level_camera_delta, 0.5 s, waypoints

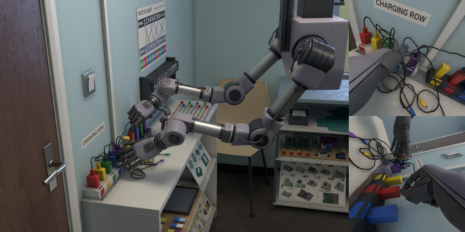R -209 674 1737, -70 70 -13, -14 -32 -94, 0, tips 24 53 120, 22 67 126, 5 34 75, -11 33 67, -26 33 61. L -156 712 1548, -23 66 71, 92 -9 38, 21, tips 58 -102 76, 29 -132 108, 5 -145 110, -20 -140 102, -43 -116 91. Base. Camera 785, -1 34 94, 100 3 0

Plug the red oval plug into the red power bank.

R499500499500500500500t499519489i498474490m500500500r500500500l500500500 L498499499500500500479t466555506i492584517m500601466r508601465l516579469
